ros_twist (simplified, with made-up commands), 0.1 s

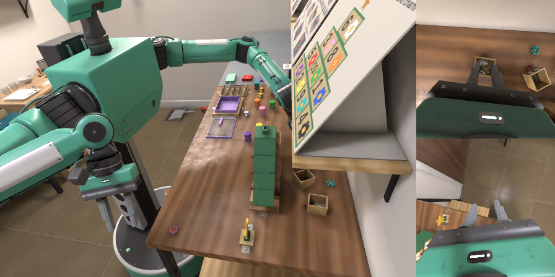R 408 -427 247, 24 -35 -91, -84 -55 -1, 40. L 731 195 62, 43 2 -90, 5 -100 0, 27. Base. Camera 781 -629 697, -41 69 -59, 90 41 -14

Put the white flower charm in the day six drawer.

right_twist: {linear: {x: 0.000, y: 0.000, z: 0.000}, angular: {x: 0.00, y: 0.00, z: 0.00}}
right_gripper: {position: 0.040}
left_twist: {linear: {x: 0.007, y: 0.007, z: -0.005}, angular: {x: 0.00, y: 0.00, z: 0.05}}
left_gripper: {position: 0.000}
cmd_vel: {linear: {x: 0.000, y: 0.000}, angular: {z: 0.00}}
